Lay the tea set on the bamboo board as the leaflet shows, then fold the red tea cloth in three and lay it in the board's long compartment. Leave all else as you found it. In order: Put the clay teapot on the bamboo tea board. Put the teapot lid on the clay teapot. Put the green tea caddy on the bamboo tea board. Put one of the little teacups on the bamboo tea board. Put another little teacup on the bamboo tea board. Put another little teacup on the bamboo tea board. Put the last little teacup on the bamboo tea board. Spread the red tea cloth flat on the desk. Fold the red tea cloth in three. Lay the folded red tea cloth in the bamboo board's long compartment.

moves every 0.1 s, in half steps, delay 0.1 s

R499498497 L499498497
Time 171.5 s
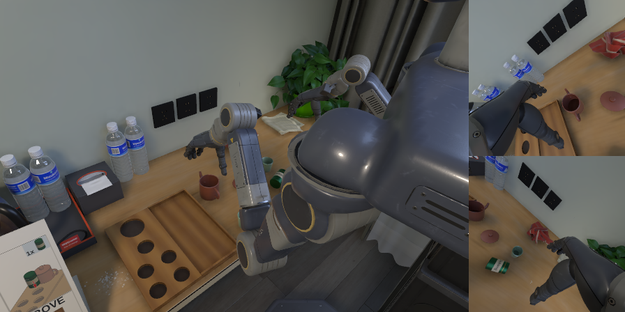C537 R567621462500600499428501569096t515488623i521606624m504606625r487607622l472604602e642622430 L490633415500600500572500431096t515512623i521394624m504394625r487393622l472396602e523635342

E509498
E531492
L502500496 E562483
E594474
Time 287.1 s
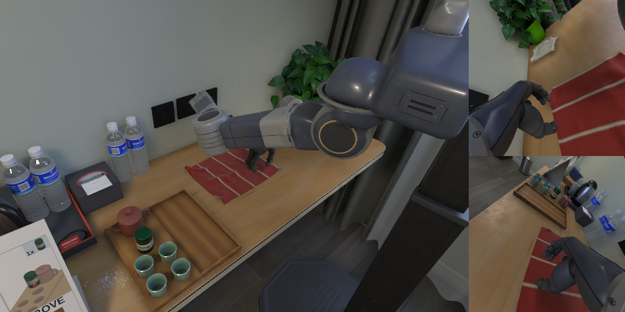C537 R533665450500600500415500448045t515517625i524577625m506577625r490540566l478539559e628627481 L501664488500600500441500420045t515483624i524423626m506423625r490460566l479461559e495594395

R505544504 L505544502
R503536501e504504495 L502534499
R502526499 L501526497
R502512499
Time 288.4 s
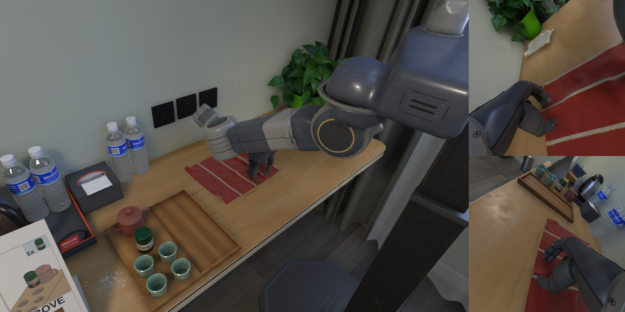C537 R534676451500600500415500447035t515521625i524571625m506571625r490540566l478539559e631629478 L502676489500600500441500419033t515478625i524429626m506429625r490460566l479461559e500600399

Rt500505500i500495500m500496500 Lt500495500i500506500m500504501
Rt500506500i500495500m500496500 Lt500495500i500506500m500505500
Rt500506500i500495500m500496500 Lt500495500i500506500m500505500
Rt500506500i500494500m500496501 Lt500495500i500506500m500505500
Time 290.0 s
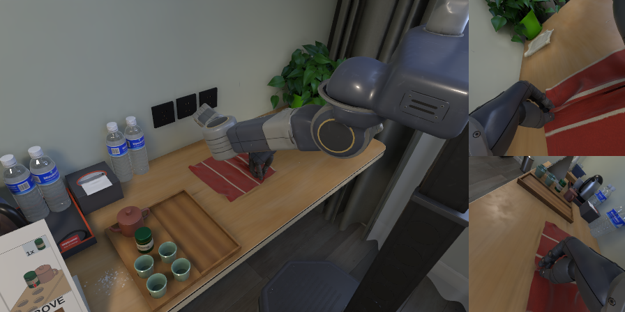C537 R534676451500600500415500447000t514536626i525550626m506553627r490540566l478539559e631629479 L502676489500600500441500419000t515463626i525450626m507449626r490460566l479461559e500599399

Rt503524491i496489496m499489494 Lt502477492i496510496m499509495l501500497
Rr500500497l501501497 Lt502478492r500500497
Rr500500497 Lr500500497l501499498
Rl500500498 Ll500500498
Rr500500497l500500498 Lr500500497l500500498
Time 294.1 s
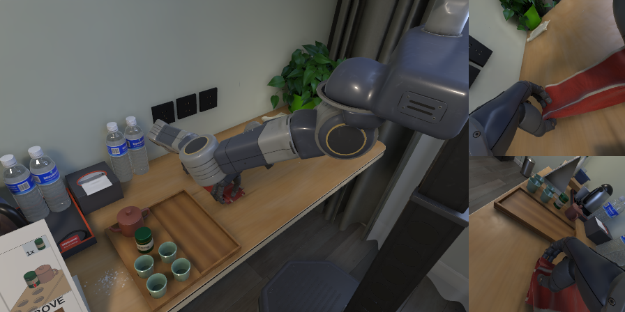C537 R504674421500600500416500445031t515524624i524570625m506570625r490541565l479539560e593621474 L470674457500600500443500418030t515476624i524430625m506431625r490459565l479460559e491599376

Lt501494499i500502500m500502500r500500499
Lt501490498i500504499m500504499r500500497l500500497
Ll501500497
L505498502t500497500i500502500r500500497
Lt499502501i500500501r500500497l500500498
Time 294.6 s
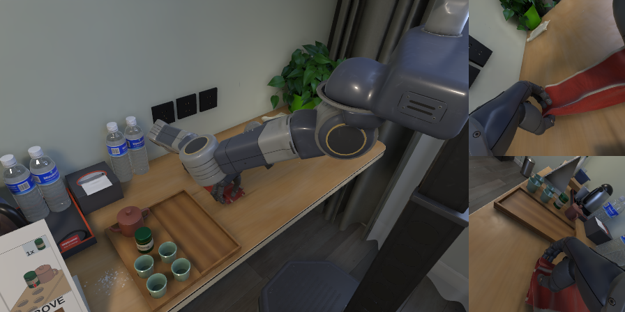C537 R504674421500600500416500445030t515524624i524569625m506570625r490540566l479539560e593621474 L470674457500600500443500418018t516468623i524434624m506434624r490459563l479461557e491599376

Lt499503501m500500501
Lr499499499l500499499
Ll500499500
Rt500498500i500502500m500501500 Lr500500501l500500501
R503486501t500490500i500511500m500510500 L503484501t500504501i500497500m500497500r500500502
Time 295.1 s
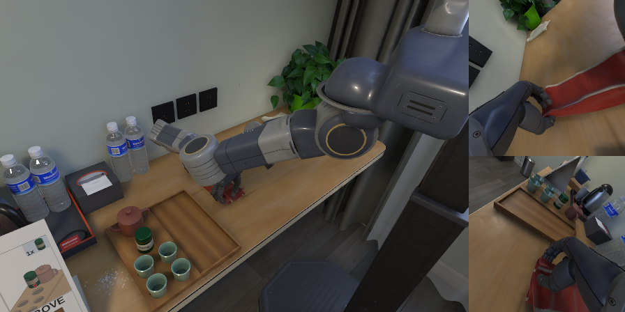C537 R504674421500600500416500445030t515524624i524569625m506570625r490540566l479539560e593621474 L470674457500600500443500418020t515470624i524434625m506434625r490459560l479460555e491599376

R503466501t500483500i500518500m500517500 L503466501t500513502i500489501m500489501l500500502e490480494
R509450509500498500500 L510450506500498500500t500521501i500482501m500481501r500500502l500500503
R522444520500494500500e510486528 L519444515500496500500t500519500i500483500m500483500r500500502l500500502
R529456525500494500500i500502500e519490531 L523454517500494500500i500490499r500500502l500500502
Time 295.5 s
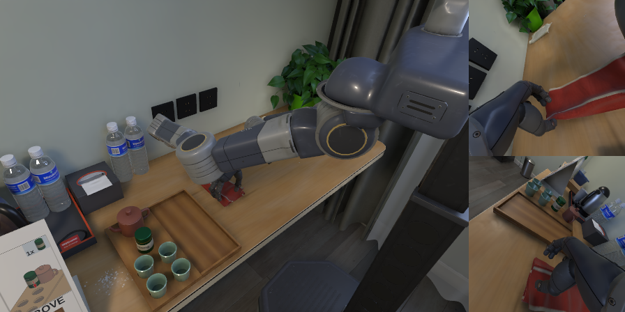C537 R504669421500600500417500445056t515512625i524583626m507583625r490540566l479539560e593620475 L470669458500600500443500418036t515478625i524427626m506427626r490459562l478460557e489596374

R527474526500496500500 L523472517500494500500r500500502
R518488517500496500500 L515488512l501500501
Lr500501501
Lr500501501
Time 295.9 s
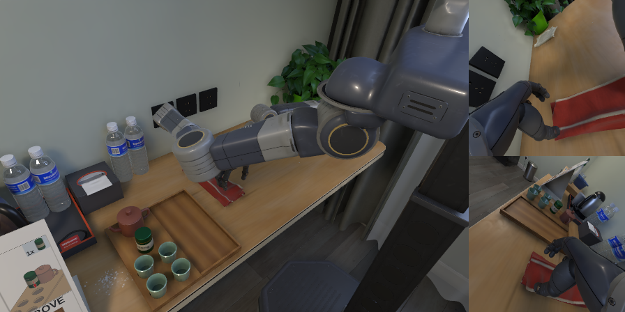C537 R509661427500600500419500441065t515507624i524587625m507587625r490540566l479539560e597619480 L475661462500600500446500416064t515493625i524413625m506413625r490459565l478460559e487594372

hold
hold
R499510498500502500500 L502510499
R495528496500504500500 L497528499500502500500
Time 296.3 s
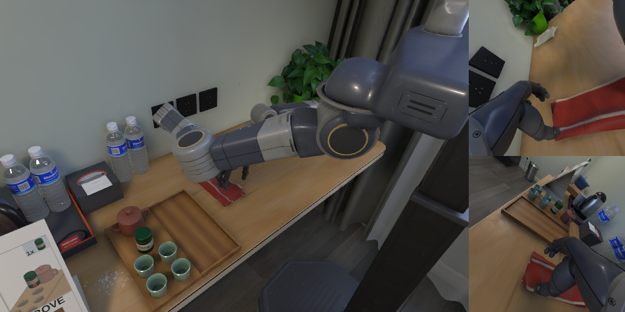C537 R509661427500600500419500441065t515507624i524587625m507587625r490540566l479539560e597619480 L475661462500600500446500416065t515493625i524413625m506413625r490460566l479460559e488594372

R494544492500504500500 L496544500500504500500
R495552491500504500500 L497550499500504500500
R499548494 L500546500
R501536497 L502536499
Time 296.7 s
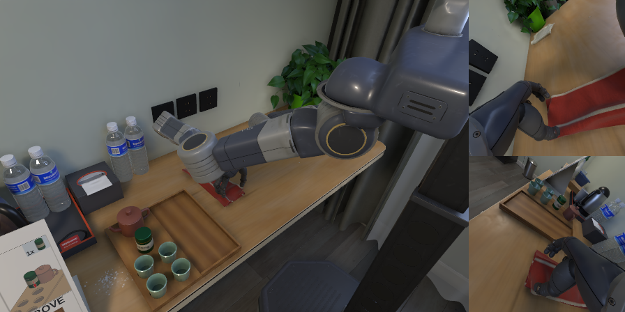C537 R508670425501600500418501443065t515507624i524587625m507587625r490540566l479539560e597621477 L473670462501600500445500417065t515493625i524413625m506413625r490460566l479460559e490598376

R502522499 L502522499
hold
hold
hold
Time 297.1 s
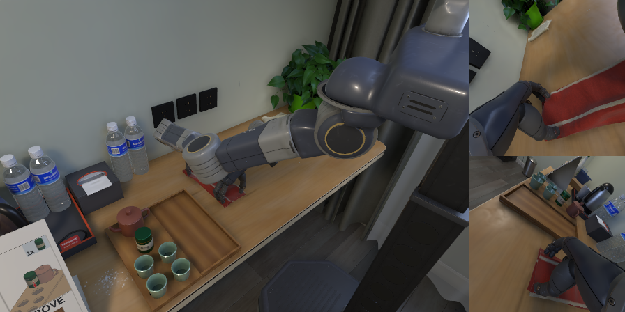C537 R507676425500600500417500444065t515506624i524587625m507587625r490540566l479539560e597622476 L473676462501600500445501417065t515493625i524413625m507413625r490460566l479460559e492600379

Rt500505500i500495500m500495500 Lt500496500i500505500m500505500
hold
Rt500505500i500495500m500495500 Lt500496500i500505500m500505500
Rt500505500i500495500m500495500 Lt500496500i500505500m500505500
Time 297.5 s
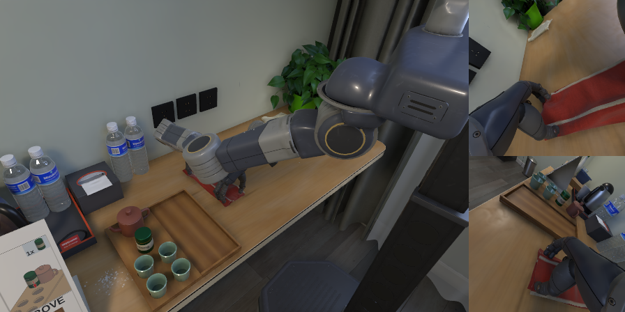C537 R507676425500600500417500444058t515509624i524583625m507583625r490540566l479539560e597622476 L473676462501600500445501417058t515491625i524417625m506417625r490460566l479460559e492600379

Ri500495500m500495500 Lt500496500i500505500m500505500
Rt500504500i500495500m500495500 Lt500496500i500505500m500505500
Rt500504500i500495500m500495500 Lt500496500i500505500m500504500
Rt500504500i500495500m500495500 Lt500496500i500505500m500504500
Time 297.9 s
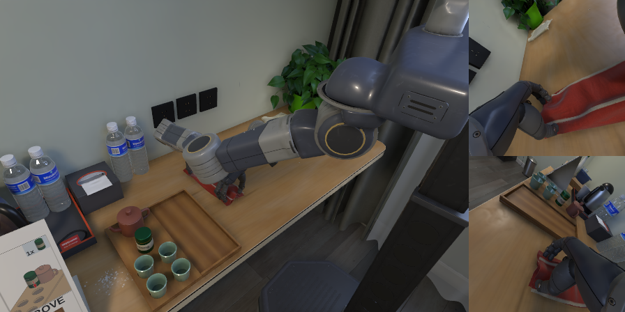C537 R507676425500600500417500444050t515512624i524578625m506578625r490540566l479539560e597622476 L473676462500600500445501417051t515488625i524422625m506422625r490460566l479460559e492600379

Rt500505500i500495500m500495500 Lt500496500i500505500m500504500
Rt500505500i500495500m500495500 Lt500495500i500505500m500504501
Rt500505500i500495500m500495500 Lt500495500i500505500m500504501
Rt500505500i500495500m500495500 Lt500495500i500505500m500505500
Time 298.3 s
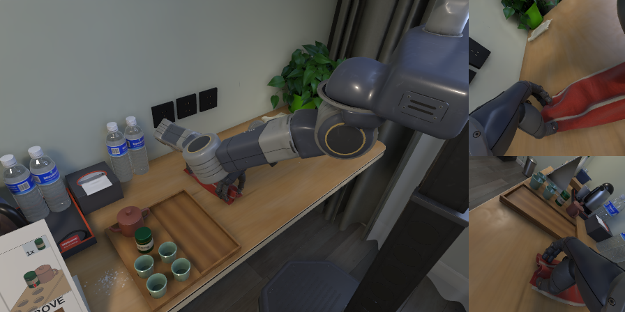C537 R507676425500600500417500444040t515516624i524571626m506572625r490540566l479539560e597622476 L473676462500600500445500417042t515484625i524427625m506427625r490460566l479460559e492600379

Rt500505500i500495500m500495500 Lt500495500i500505500m500505500
Rt500505500i500495500m500495500 Lt499495500i500505500m500505500
Rt500506500i500494500m500495500 Lt499494500i500505500m500505500
Rt500506500i500494500m500495500 Lt500494500i500505500m500505500
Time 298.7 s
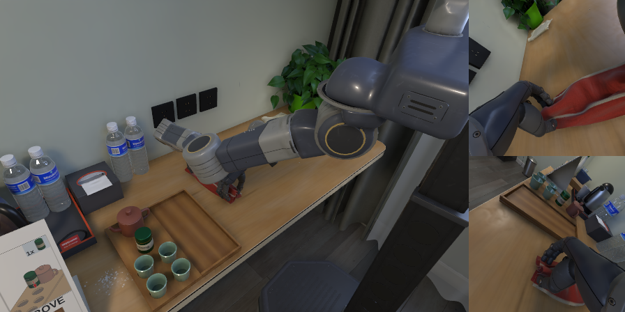C537 R507676425500600500417500444028t515522625i524564626m506565625r490540566l479539560e597622476 L473675462500600500445500417029t515478625i524434625m506433625r490460566l479460559e492600379

Rt500506500i500494500m500495500 Lt500494500i500505500m500505500
Rt500507500i500494500m500495500 Lt500493499i500506500m500505500
Rt501507500i500494500m500494500 Lt500493499i500506500m500505500
Rt501507500i500494500m500494500 Lt500494500i500506500m500505500
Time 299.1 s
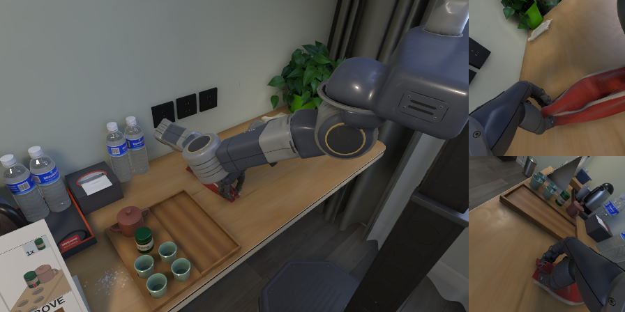C537 R507676425500600500417500444015t514528625i524557626m506559626r490540566l479539560e597622476 L473675462500600500445500417017t515472625i524440626m506440625r490460566l479460559e492600379

Rt501507499i500493499m500494499 Lt499495500i500507499m500505500
Rt500508499i500492498m500494499 Lt499494500i500508499m500505500
Rt500508499m500494499 Lt499492499i499508499m500505500
Rt500503500m500494500 Lt500496499i499507499m500505500
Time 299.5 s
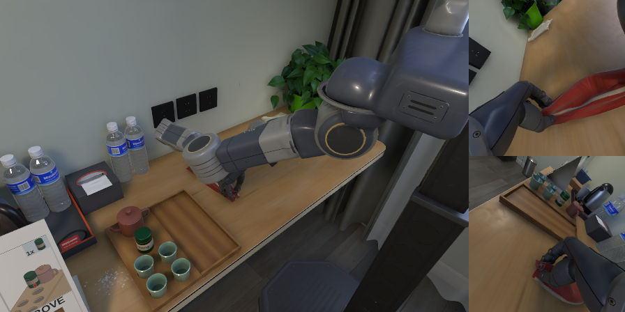C537 R507675425500600500417500444006t514531625i525551626m507554626r490540566l479539560e597622476 L473675462500600500445500417009t515470625i525446626m507445626r490460566l479460559e492600379

Rt501503499i499499500m500493499 Li499502499m500506500
Rt501511498i498497499m499496498l500500499 Lm500507499
Rt502518495i497493498m499494496r500501498l500500497 Lt500490498i498505498m499503498
Rt502524492i496490496m498491494r500500497l501500497 Lt500482495i498508497m499505496r500499498l500500498
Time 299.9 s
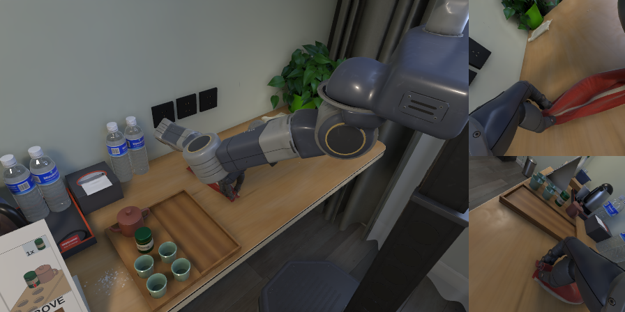C537 R507675425500600500417500444004t515532626i524551626m507551626r490540566l479539559e597622476 L473675462500600500445501417007t516472626i524449626m507449626r490460566l479460559e492600379

Rt502523492i497489496 Lt501475493i497510496m499507495r500500497
Rr500500497l501501498 Lt501476492m499507496r500500497l501500497
Rl500500498 Lr500500497
Rr499500497l500500498 Lr500500497l501500498
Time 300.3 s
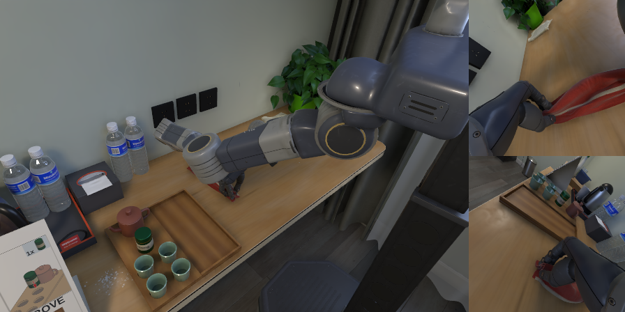C537 R507675425500600500417500444002t514533625i525550626m506552626r491540563l479540556e597622476 L473675462500600500445500417003t516469625i523451625m506451625r490460563l479460557e492600379

Rt503523492r499500497l500500498 Lr500500497l500500498
Rl500501498 Lr500500497l500500498
Rr500501497l500501498 Ll500500498
R504498500l500501498 L502498499r500499497l500499498e497492504
R504482500r500501498l500501498 L502482499l500499498
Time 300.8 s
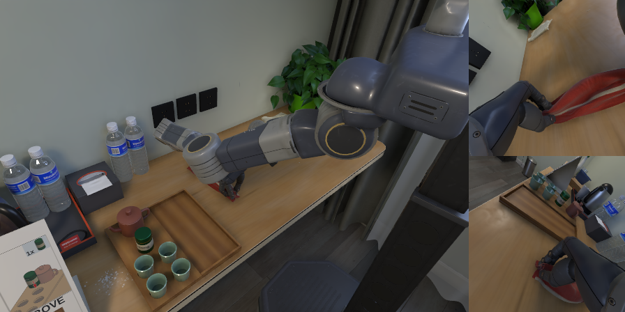C537 R507675425500600500417500444002t514533625i525549625m506552626r490541558l478541553e597622476 L473675462501600500445500417003t516469625i523451625m505451625r490460559l479460554e492600379

R501464497r500501499 L502462499l500499498
R500444491 L501444493r499499499
R498436479r500501499e476480510 L499436480501502502500l500499499
R493446456r500501499e463478499 L494446458r500499499
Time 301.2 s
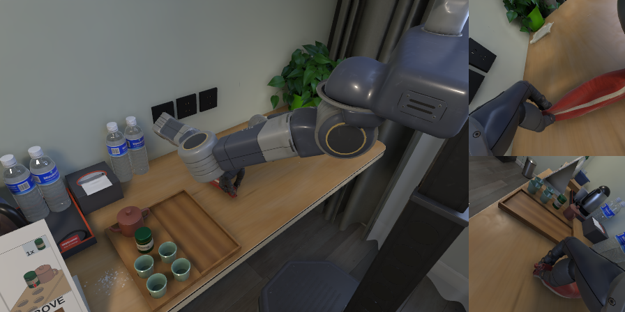C537 R507668425500600500417500444002t514533625i525549625m505552626r490542557l478542551e596621477 L473668461500600500445500417002t516468625i523451625m505451625r490459557l478459551e489597375

R487464437500502500500e454482481 L490464438500502500500r500498499
R481484422e451484467 L485482424e495492439
R481496417500502500500e452486460 L484494418499502498500e499496439
R481498417e453486455 L484498418e505500441
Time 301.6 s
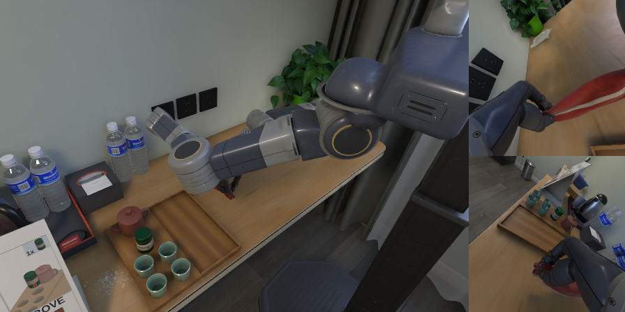C537 R505660414500600500417500444002t514533625i525549625m505552626r490542556l478542551e587617474 L471660451499600500443500418002t516468625i523451625m505451625r490457556l478458551e487594362

R483498416499504503500e455486449 L485500420500502500500e506502443
R483498416 L486500419500504500500
R483500416500502500500 L485498420
R481498417500502500500 L485498420t501478493
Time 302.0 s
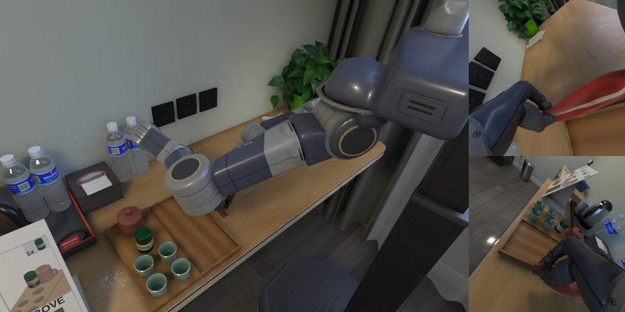C537 R499660393500600500416500446002t514533625i525549625m505552626r490542556l478542551e577613463 L466660431500600501442500419002t516468625i523451625m505451625r490457556l478458551e489594348

R482502419 L486502422498502501500
R486512426499502503500 L488512430498504501500e512500467
R490522442 L491522444e509502479
R494526467 L495526469e506508494
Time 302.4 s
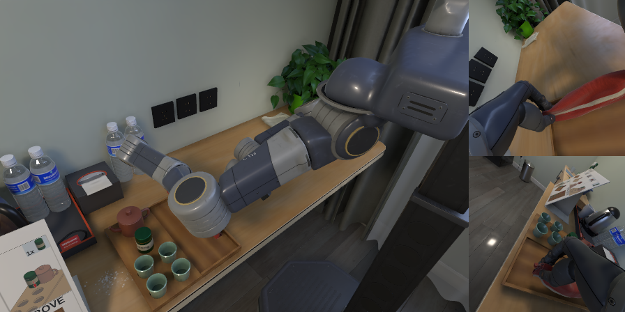C537 R495662375500600501415501447002t514533625i525549625m505552626r490542556l478542551e569609448 L463661414500600500440500420002t516468625i523451625m505451625r490457556l478458551e492595337

R499524489 L501524488
L502514499
R503502501
hold
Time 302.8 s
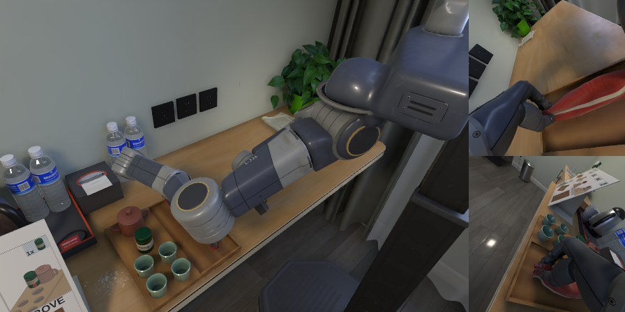C537 R494666371500600500415500448002t514533625i525549625m505552626r490542556l478542551e568609444 L462666409500600500440500420002t516468625i523451625m505451625r490457556l478458551e493596336

hold
R503514501 L502514499502500499500
R503530501498500501500 L502528499
R504534500 L503532501502500499500
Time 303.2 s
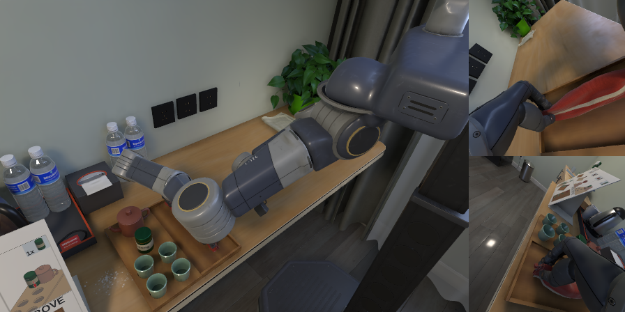C537 R494669371500600500415500447002t514533625i525549625m505552626r490542556l478542551e569610443 L461669409500600501440501420002t516468625i523451625m505451625r490457556l478458551e494597337

R503528501499502503500 L503528501502500499500
R503518501 L503518501
hold
hold
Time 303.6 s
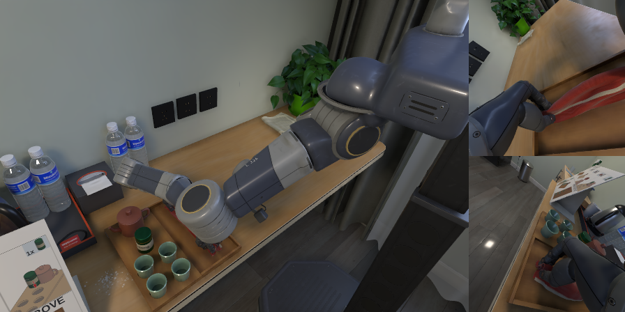C537 R494673371498600499414498448002t514533625i525549625m505552626r490542556l478542551e570611442 L462673409501600502440502420002t516468625i523451625m505451625r490457556l478458551e494600339

R504504500t503522493i496492497m500490495 L502504499t501479493i498508497m500506497
Rt502510497i499503501m501502499r500500502l500499501 Lt500490497i501496501m501495500r500501502l500501501
Rt501487500i502523503m501524501r500498506l500499503 Lt499513500i503475503m501479502r500501504l501501503
Rt501471500i501537501m500535500l501497506 Lt499529500i501460501m501461501r500503507l501503506
Rt501466499i500537498r500499507l501498507 Lt499533499i502461498m500466500r500502508l501502507
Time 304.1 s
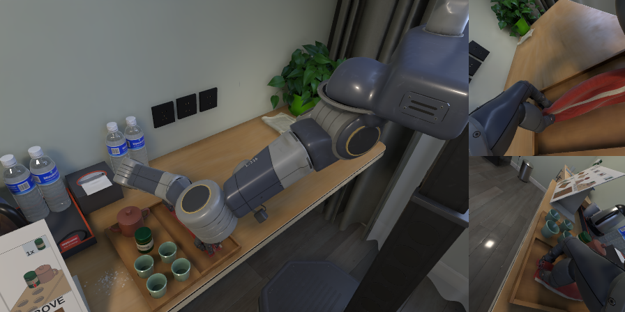C537 R494674371499600499414498448018t514530625i525561628m507565627r490541560l478540553e570612442 L461673409501600502440502420017t515472625i524443628m506438626r490458559l478459553e494600339

Rt501470497i497527495m499519498 Lt500520499i498467495m499472498r500501505
Rt501480496i497516495r500500502 Lt500507499i497479493m500489498
Rt502488497i499504499r500500502 Li497487495m500494499r500500501l500500501
Ri501498501 Li500500501r500500501
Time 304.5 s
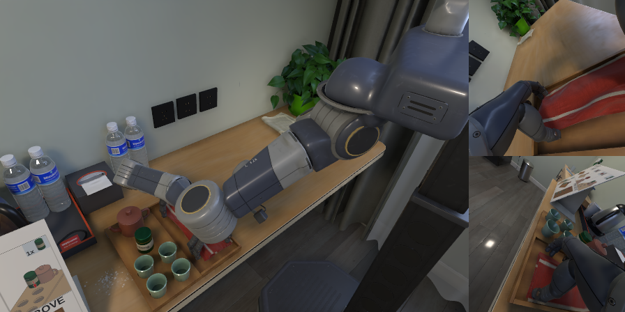C537 R494674371499600499414499448084t515494622i523595624m506591625r490541565l479539559e570612442 L461674409501600502440502420079t515499624i522402622m506406624r490460565l479461559e494601339

Rt501500500 Li502507504m500499501
R503498501t499508502
Rt500510502i500499500 Lm500501501
Rt499508502 Li500502500
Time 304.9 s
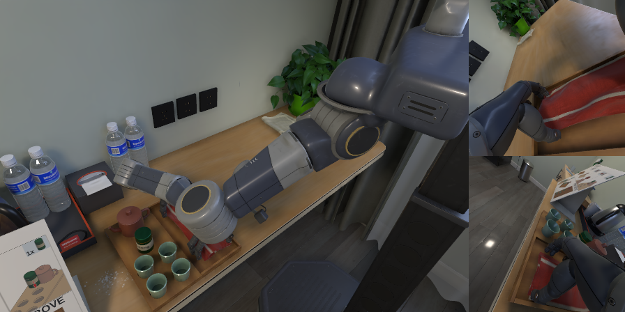C537 R494674371499600499414499448083t516494622i524592625m506592625r490541566l479539559e570612442 L462674409501600502440502420078t515499624i524406625m506405625r490460566l479461559e495601339

Rt499505501 Lt500496500i500502500m500502500
Lt500491500i500504500m500504500r500500498l500499498
Rt499503501 Lt500489500i500505500m500506500r500500497l501500497
R503494501 L502494499t500494500r500500497l501500497
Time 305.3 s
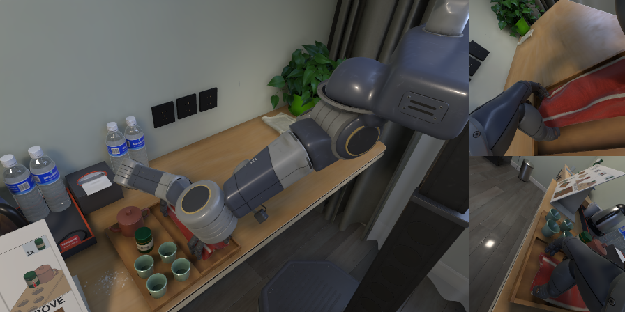C537 R494674371499600499414499448075t515501624i524592625m506592625r490541566l479539559e570612442 L462674409501600502440502420072t515495624i524409625m506407625r490460565l479461559e495601339

R503478501 L502478499i500503500m500505500r500500497l501500498
R503458501t500501500e490486512 L503458501t500499500i500503500m500504500r500500497l500499498e492478489
R503440501t500499499e486480516 L503438501t500505500i500499500m500501500r500500504l500500503e490468485
R505430504 L504428498t500509500i500494500m500495500r500499504l500500503e492468481
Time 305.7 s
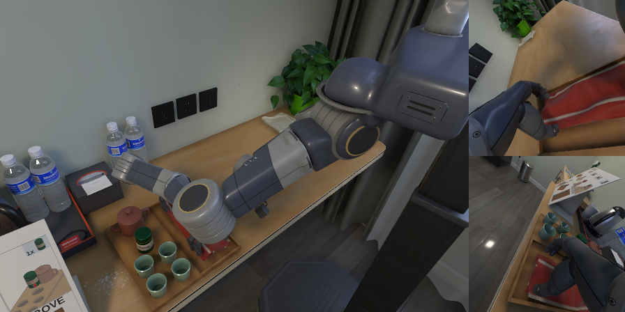C537 R494668371499600499414499448073t515503625i524592625m506592625r490541566l479539559e569610444 L462668409501600501440502420060t515489624i524414625m506413625r490460561l479460555e494598337

R508434511 L503432494500498500500l500500503e496472480
R506462511500502500500 L503462494t500505500r500500501
Ll500500501
hold
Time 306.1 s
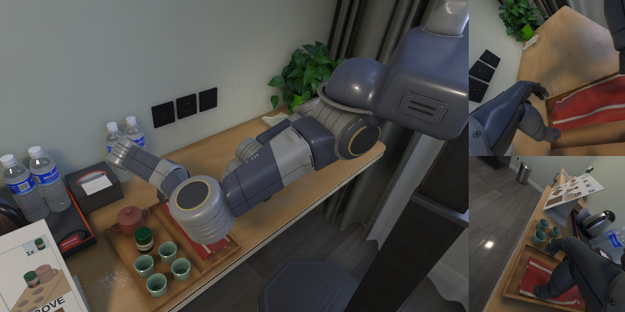C537 R495657373499600499414498449074t515502624i524592625m506592625r490541566l479539559e568608448 L462657408501600501441501419074t515498624i524408625m506408625r490459566l479461559e493592333

R503496501 L502496499
R504480503 L504480498
R506466508500502500500 L504464495500498500500
R515456528500506500500 L503452485500494500500
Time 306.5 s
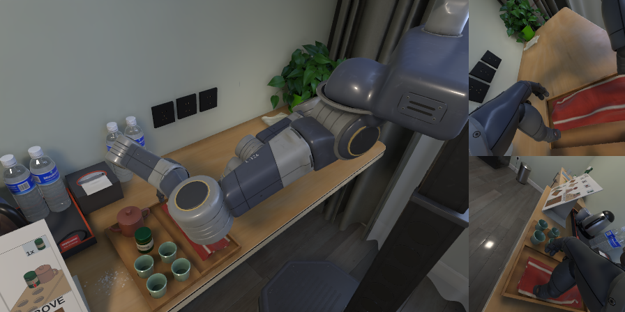C537 R495654373499600499414499449074t515502624i524592625m506592625r490541566l479539559e568607448 L462654408501600501441502419075t515498624i524408625m506408625r490460566l479461559e493592332

R522454554500508500500 L503448471498490501500
R529464573500512500500 L504452461498486501500e514476459
R534472582500514500500 L503458455500484500500e522478452
R536476585501514497500 L504464452500482500500
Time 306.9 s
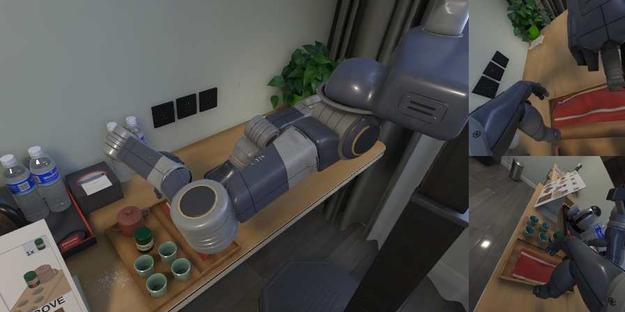C537 R499646386498600499410498456074t515502624i524592625m506592625r490541566l479539559e571609457 L462644401500600501448501414075t515498624i524408625m506408625r490460566l479461559e495588325

R535476588501514497500e537512557 L504464452500482500500
R535476588502516499500e539510556 L503464451500484500500
R537478587502516499500e542510550 L502462452498484501500
R536476585501514497500 L503464453498482501500
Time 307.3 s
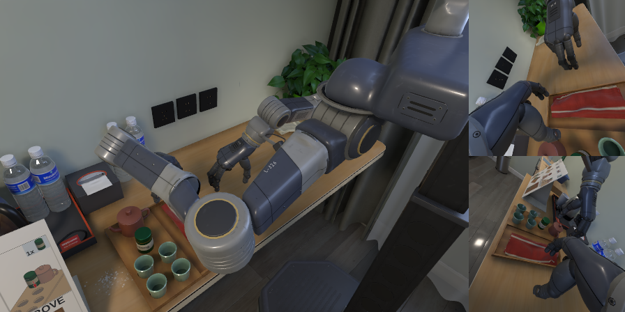C537 R506641403499600499406498465074t515502624i524592625m506592625r490541566l479539559e580612470 L462637392500600501458501409075t515498624i524408625m506408625r490460566l479461559e502584315

R534476586501514497500 L504464452500482500500
R531478581501514497500 L504466457500484500500
R528482571502512499500 L503470462499486498500
R523486551500508500500 L503478471499490498500
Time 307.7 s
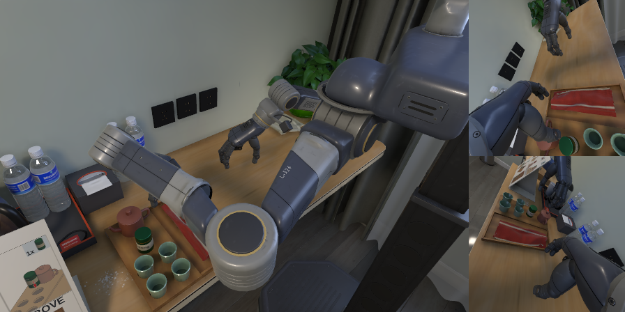C537 R513636421500600500403499476074t515502624i524592625m506592625r490541566l479539559e590615479 L462630382500600501471500404075t515498624i524408625m506408625r490460566l479461559e509581307

R516490535500506500500 L503484480498494501500
R507494517 Le505488493
R503498505
hold
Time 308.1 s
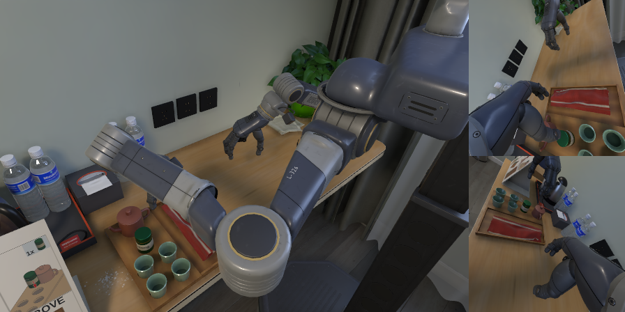C537 R516634429499600500402499480074t515502624i524592625m506592625r490541566l479539559e595616482 L462626377500600500476500403075t515498624i524408625m506408625r490460566l479461559e512579304

hold
hold
hold
hold
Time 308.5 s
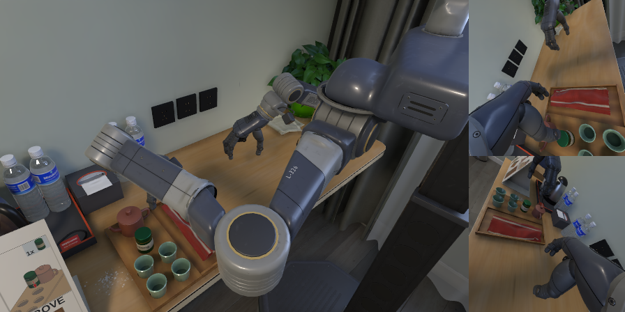C537 R516634429500600500402500480074t515502624i524592625m506592625r490541566l479539559e595616482 L462626377500600500476500403075t515498624i524408625m506408625r490460566l479461559e512579304

hold
hold
hold
hold
